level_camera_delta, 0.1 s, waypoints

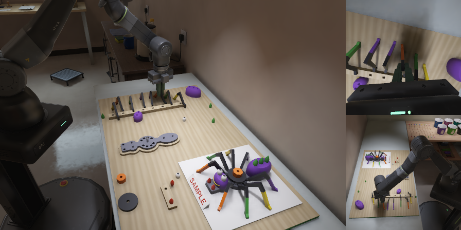R -48 538 949, -3 100 4, 80 0 60, 7. Base. Camera 1399, 1 57 82, 100 -2 0

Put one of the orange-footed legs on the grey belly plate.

R500472500500499500493 B499500500
